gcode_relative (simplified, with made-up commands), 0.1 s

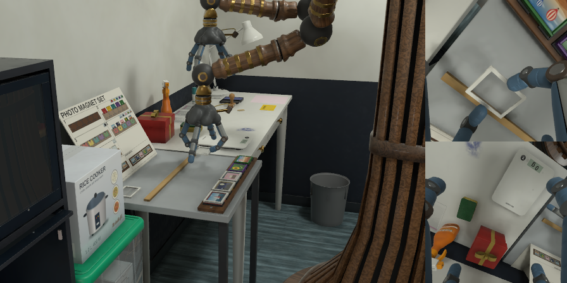R 745 -177 303, 0 0 -100, 0 100 0, 195, tips 0 -110 179, 109 0 179, 0 109 179, -109 0 179. L 586 126 56, 1 0 -100, -97 -26 -1, 50, tips 0 35 165, 138 0 164, 0 -34 164, -135 0 166. Base. Camera -343 1548 631, 50 -81 -30, -85 -53 0

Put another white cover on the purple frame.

T2 G91 G1 X-23.5 Y1.8 Z0.6 A0.0 B0.0 C0.0 S46.6
